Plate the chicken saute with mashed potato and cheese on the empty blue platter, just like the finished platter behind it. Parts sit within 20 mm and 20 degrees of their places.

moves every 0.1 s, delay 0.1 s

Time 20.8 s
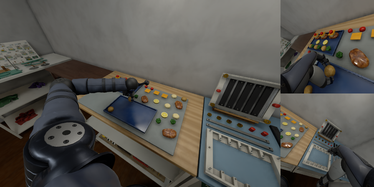C540 R575549257500600500565500576096t515488623i521606624m504606625r487607622l472604602e620520188 L479623378501600501544500410036t515481624i524430625m507430626r490459560l478459553e412565334

L479505456499482501500
L480506458499483500500
L480506460499484500500
L483505467499487501500
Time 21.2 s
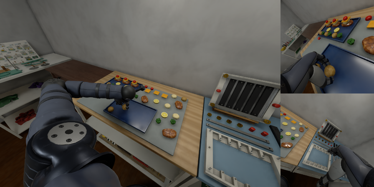C540 R575549257500600500565500576096t515488623i521606624m504606625r487607622l472604602e620520188 L471625360501600501564500423036t515481624i524430625m507430626r490459560l478459553e408564331

L488504476499490501500
L494503487499494500500
L498502495
hold
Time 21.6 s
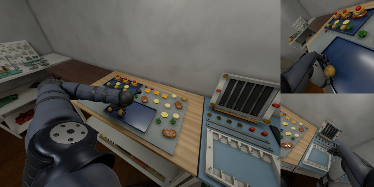C540 R575549257500600500565500576096t515488623i521606624m504606625r487607622l472604602e620520188 L467626354500600501571500430036t515481624i524430625m507430626r490459560l478459553e407564330

hold
L500510501
L501518501
L501518500
